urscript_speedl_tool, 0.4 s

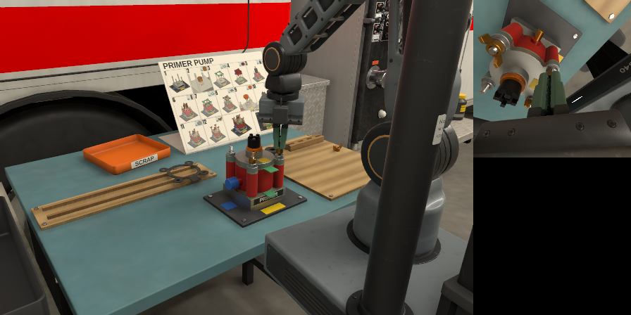R 101 318 839, 0 100 0, 98 0 -18, 3. Base. Camera 466, 0 39 92, 100 -1 0

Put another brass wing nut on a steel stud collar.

speedl(in_tool([0.000, -0.001, -0.002, 0.00, 0.00, 0.00]), a=5)
rq_move(206)
set_base([0.000, 0.000, 0.000])
